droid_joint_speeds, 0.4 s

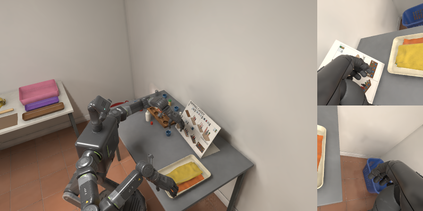R joints 104 62 -81 116 74 -80 50, 481 -249 261, 0 1 -100, 100 8 0, 70, tips 15 4 124, 21 89 125, 4 89 125, -13 90 122, -27 88 110. L joints 79 58 -49 115 69 -90 38, 482 250 264, 1 0 -100, -98 18 -1, 71, tips 15 -4 125, 21 -89 125, 4 -90 125, -13 -90 122, -28 -91 109. Torso joints 268. Base. Camera 569 -877 1281, -15 80 -58, 99 16 -2

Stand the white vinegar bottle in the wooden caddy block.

[0.00, 0.02, 0.00, 0.00, 0.00, 0.01, -0.01, 0.27, 0.000, 0.000, 0.000, 0.000, 0.000, 0.000, 0.000, 0.000, 0.000, 0.000, 0.000, 0.000, 0.000, 0.000, 0.000, 0.01, -0.01, 0.00, 0.01, 0.00, -0.02, 0.01, 0.26, 0.000, 0.000, 0.000, 0.000, 0.000, 0.000, 0.000, 0.000, 0.000, 0.000, 0.000, 0.000, 0.000, 0.000, 0.000, 0.000, -0.036, 0.225, 0.372]
